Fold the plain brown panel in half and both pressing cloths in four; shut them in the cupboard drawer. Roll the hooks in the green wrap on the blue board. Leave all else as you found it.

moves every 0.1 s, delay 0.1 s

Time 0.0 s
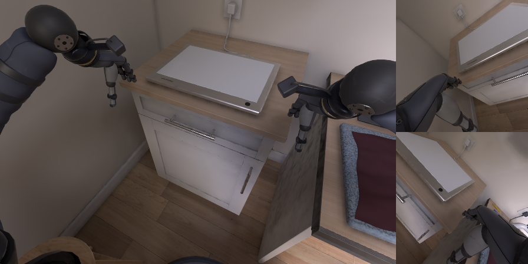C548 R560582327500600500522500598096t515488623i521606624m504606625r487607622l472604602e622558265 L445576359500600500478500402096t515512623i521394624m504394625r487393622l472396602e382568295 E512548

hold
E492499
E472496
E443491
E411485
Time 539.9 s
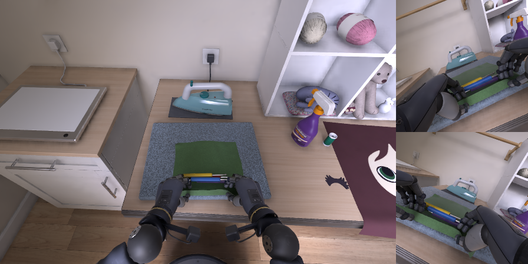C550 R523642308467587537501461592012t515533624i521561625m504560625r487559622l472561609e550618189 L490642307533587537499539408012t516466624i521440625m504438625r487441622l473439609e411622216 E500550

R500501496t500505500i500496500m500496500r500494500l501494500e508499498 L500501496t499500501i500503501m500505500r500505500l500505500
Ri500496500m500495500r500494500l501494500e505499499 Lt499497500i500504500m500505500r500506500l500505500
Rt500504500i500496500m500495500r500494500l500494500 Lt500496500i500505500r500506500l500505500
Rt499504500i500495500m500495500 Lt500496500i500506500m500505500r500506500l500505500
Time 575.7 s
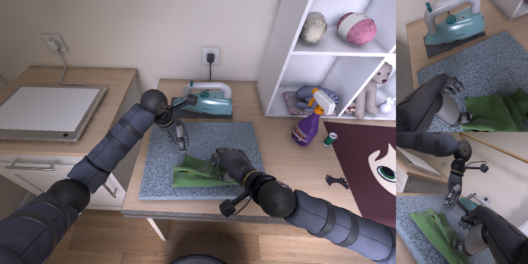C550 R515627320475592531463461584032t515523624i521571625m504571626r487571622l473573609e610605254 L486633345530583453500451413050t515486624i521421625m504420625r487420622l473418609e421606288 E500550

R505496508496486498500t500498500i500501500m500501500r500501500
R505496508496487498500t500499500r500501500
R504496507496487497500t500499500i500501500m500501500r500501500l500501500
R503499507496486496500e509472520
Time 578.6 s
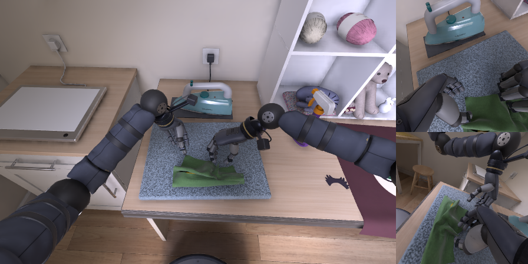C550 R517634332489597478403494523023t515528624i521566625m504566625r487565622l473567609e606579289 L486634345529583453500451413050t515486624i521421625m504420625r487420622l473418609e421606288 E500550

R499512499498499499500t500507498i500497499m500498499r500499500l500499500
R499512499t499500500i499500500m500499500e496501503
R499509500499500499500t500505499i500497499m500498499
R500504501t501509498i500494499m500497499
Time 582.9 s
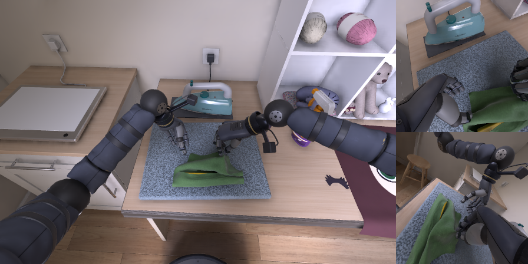C550 R519628336489599499403489521000t515540626i521553626m504550626r488547622l473549610e611575286 L486634345530583453500451413050t515486624i521421625m504420625r487420622l473418609e421606288 E500550

hold
L501500500t500502500i500498500m500498500r500498500l500498500
R502499498503501505500 L506499500499500501500
R504498496505501510500 L511499501498501502500t500503500i500496500m500496500r500496500l500497500
R505498494507501513500 L514499501497501502500
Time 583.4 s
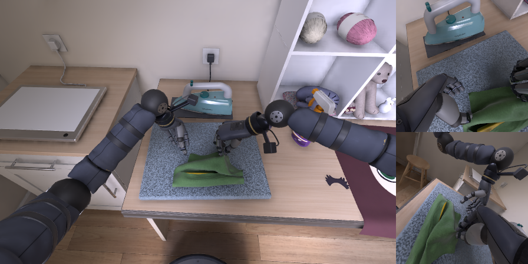C550 R520627336486599500403486521000t515540626i521553626m504550626r488547622l473549610e612575285 L488634345529583453500451413053t515487624i521419625m504419625r487419622l473416609e422606288 E500550

R505497494507501513500 L514499501497501502500t500504500i500497500m500497500r500497500l500497500
R504498495507501513500 L513499501497501501500i500498500m500498500r500498500e509492510
R504498496506501513500 L512499502497501501500t500504500i500497500m500497500r500497500l500497500e506490511
R504498495506501513500 L513499502497501501500i500497500m500497500r500497500e507490511
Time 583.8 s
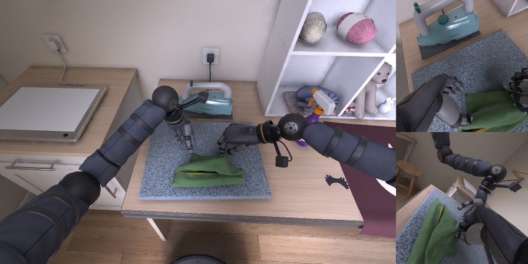C550 R521626334468594511408466520000t515540626i521553626m504550626r488547622l473549610e618579275 L493633345526582449500447415060t515491624i521416626m504416625r487415622l472413609e427603292 E500550

R504498495507502513500 L515499501497501502500t500503500i500496500m500496500r500496500l500498499e509490510
R504499496506502513500 L517501499496501502500l500498499e510488511
R503500497505502512500 L519503497495501502500t501503500i500497500m500497500r500497500l500497499e512487512
R503500497505502511500 L520504498495501502500e513486512
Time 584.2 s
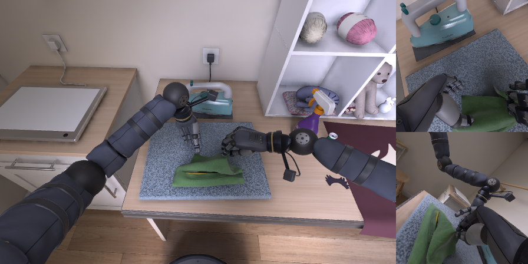C550 R522625333451585520417448518000t515540626i521553626m504550626r488547622l473549610e620585265 L499633345523580444500443418067t514494624i521412626m504412625r487411622l473412609e431598297 E500550

R503500497505502510500 L519505498495501501500t500503500i500498500m500498500r500498500l499496499e514487511
R502500498504501506500 L514504496496501501500t500502500l500498499e510493506
L509502495t500502500i500499500m500499500r500499500l500498499
L506502495
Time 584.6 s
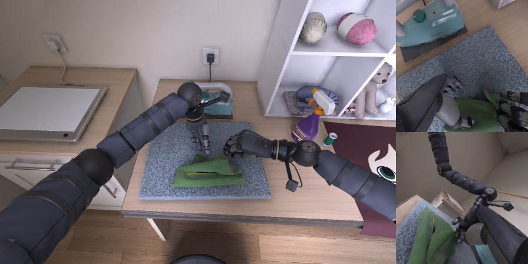C550 R523625332441576527425436516000t515540626i521553626m504549626r488547622l473549610e619591258 L507635344521576438500437423073t515497624i521409626m504409625r487409622l473408608e436594301 E500550

L505502495i500499500m500499500r500499500
L506502495499499499500t500501500
L506502496
hold
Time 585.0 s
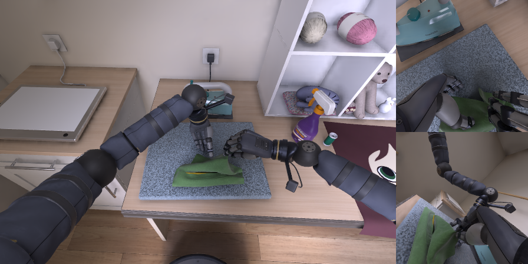C550 R523624332441576527425436516000t515540626i521553626m504549626r488547622l473549610e620591258 L510635342521575438500436423075t515498624i521408626m504408625r487408622l473409609e438594301 E500550

L501500499
hold
hold
L502499498t500503500i500497500m500497500r500497500l499494498
L504499496t500504500i500496500m500495500r500495500l499493497
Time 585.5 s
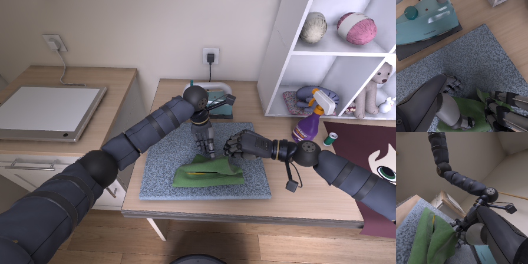C550 R523624332441576527425436516000t515540626i521553626m504549626r488547622l473549610e620591258 L511636341521575437500436423075t515498624i521408626m504408625r487408622l473409609e439595301 E500550

L505498495t500505500i500495500m500495500r500495500
L505498495i500496500m500496500r500496500l499496498
L505498496t500504500i500496500m500496500r500496500l499495497
L505499495t500504500i500496500m500496500r500496500l499494497
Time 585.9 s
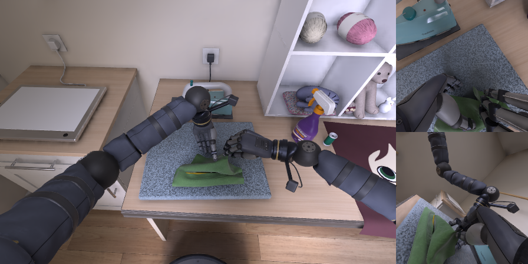C550 R523624332441576527425436516000t515540626i521553626m504549626r488547622l473549610e620591258 L512635339521575437500436423086t515504624i521402626m504403625r487402622l473405607e439595300 E500550

L505499493
L504499491t500502500i500498500m501497500r500498500l499495497
L503499490e498500500
L503500490m500499500e496497502
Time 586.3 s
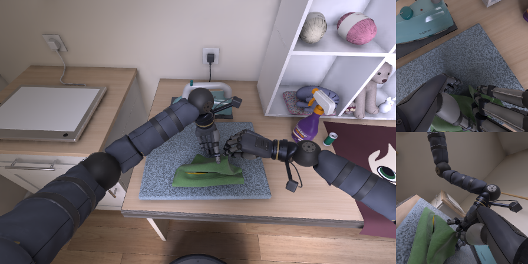C550 R523624332441576527425436516000t515540626i521553626m504549626r488547622l473549610e620591258 L515635337521575437500436423095t515508624i522398625m504399625r487398622l473402606e440596300 E500550

L502500491e495497502
L500500491e494499501
L499500490
L498500490
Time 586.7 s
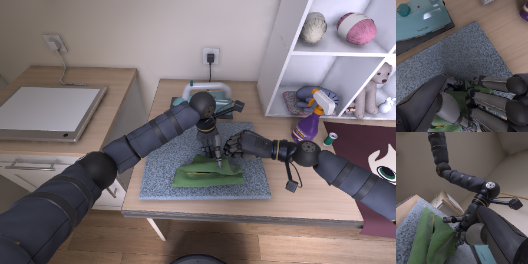C550 R523625332441576527425436516000t515540626i521553626m504549626r488547622l473549610e619591258 L515635332521575437500436423095t515508624i521398626m504398625r487398622l473402606e438595300 E500550

L498500490
L498500491r500501500l500497499
L495499494t500495501i499500500m500501500r500504500l499500500
L491499498t500490502i499502500m500502500l500501500
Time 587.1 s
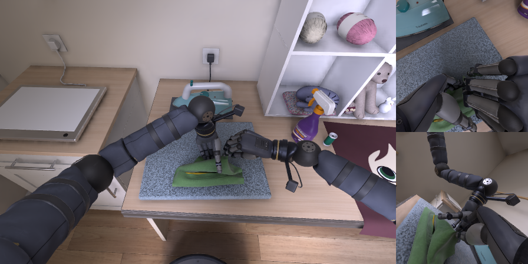C550 R523625332441576527425436516000t515540626i521553626m504549626r488547622l473549610e620591258 L515635328522575437500436423095t515508624i521398626m504398625r487398622l473401605e435597299 E500550

L489499500t500485502i500505501m500504500e490497501
L489500500t500501500i500498500m500501500e489495502
L490500499t500508498i500498499r500498500l500499500e490496501
L491499500
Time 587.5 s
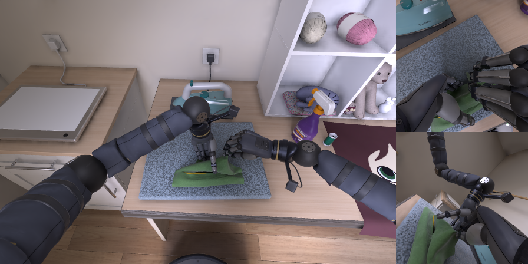C550 R523625332441576527425436516000t515540626i521553626m504549626r488547622l473549610e620591258 L511635328521575437500436423081t515497626i521401626m504401625r487401622l473402605e431596298 E500550

L494499500l500499500
Ll500499499
hold
hold
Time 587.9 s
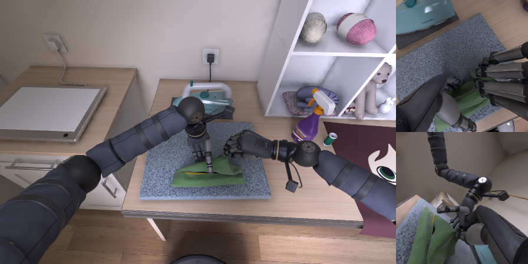C550 R523625332441576527425436516000t515540626i521553626m504549626r488547622l473549610e619592258 L508635328521575437500436423092t515507624i521399625m504400625r487400622l472401605e428596298 E500550

R499498500500500499500 L495497503t500499500i500501500m500501500r500501500l499498499
R499496499500501498500 L489494505501501500500t500498500m501500500r500502500l499499500
R499495499500501498500 L486493507t500494501i500503501m500501500r500506500l499501501
R499495499501501497500 L486494507501500500500t500497500i500504500m500504500r500503500l499500500
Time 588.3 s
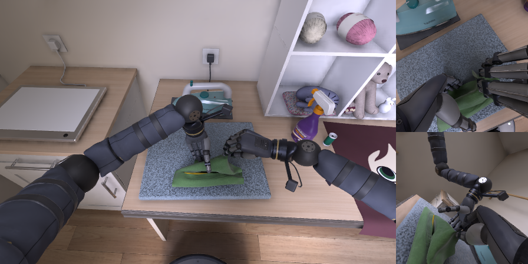C550 R523624332442577527424437516000t515540626i521553626m504549626r488547622l473549610e620590258 L506633329521575438500436423091t515506624i521400625m504400625r487401622l473403606e427596298 E500550

R498493497501501495500 L485495509t500494501i500504501m500502500r500504500l500502501
R497490494502502494500 L484496510502500501500t500498500i500501500m500503500
R497489493502503493500 L483496512t500496500i500501500m500501500r500504500l500502501
R497489493502503493500e510471510 L484496512502500500500t500488501i500506501m500504500
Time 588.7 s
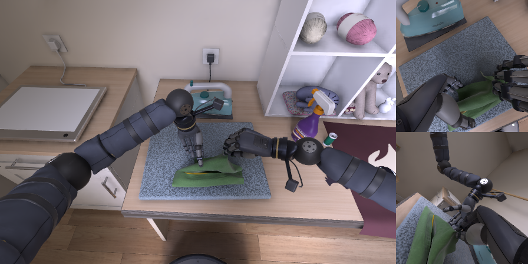C550 R522621330448580530421442517000t515540626i521553626m504549626r488547622l473549610e623585260 L499631333521576439500438422082t515500625i521404626m504403625r487406622l472405607e423594298 E500550

R497489493502503493500 L484496512t500498500i500503500m500505500
R497490493502503494500 L485497511502500500500t500499499m500505500r500502500l500502501
R498494490502503494500 L490498508i500500499m500504500
R498497488502503495500 L495500505i500502499
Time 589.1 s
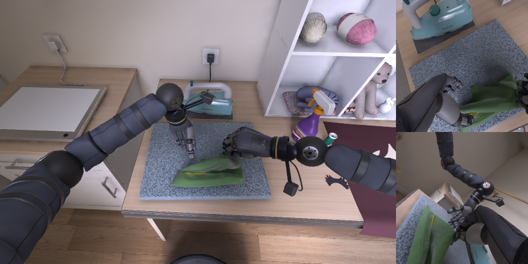C550 R521617328457584534416449519000t515540626i521553626m504549626r488547622l473549610e626573264 L493630338521578441500440420072t515495625i521408626m504408625r487409622l472407608e419592298 E500550

R496498486503503496500e502503494 L498500503t500499500m500504500r500503500l500502501
R496499486504504495500e500513490 L498500502501500500500t500498500i501500500m500501500
R497500486504505494500 L497501503t500490501i500503501m500502500r500504500l500504501
R498500486504505494500 L497501503501500500500t500497500i500504500m500503500
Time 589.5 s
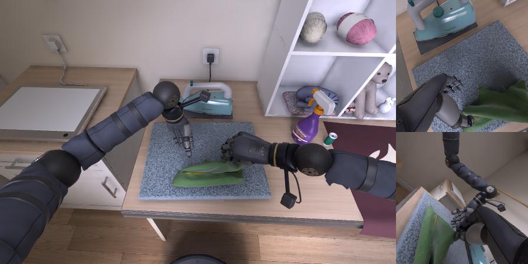C550 R520616322466585540413455521000t515540626i521553626m504549626r488547622l473549610e627573262 L491630340521579442500440420069t515494624i521410625m504412625r487412622l472409609e418591299 E500550

R498502484505505495500 Lt500493500i500505500
R497508481507505495500 Lt501484498i500509499m500506499
R497513478507506495500 L500500500t500499500i500501500m500501500
R497514477507506496500 Lt500508500
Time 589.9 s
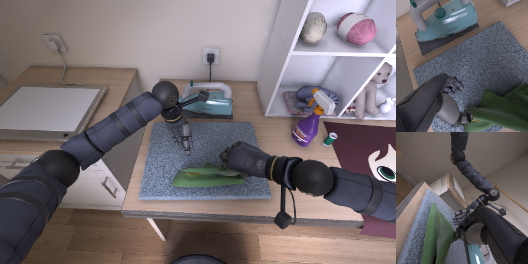C550 R520618316476584548412460524000t515540626i521553626m504549626r488547622l473549610e626581256 L490630341521579442500441419053t515484624i521416625m504415625r487414622l473413609e418591298 E500550

R498511482506504497500
R499505491503502498500
hold
hold
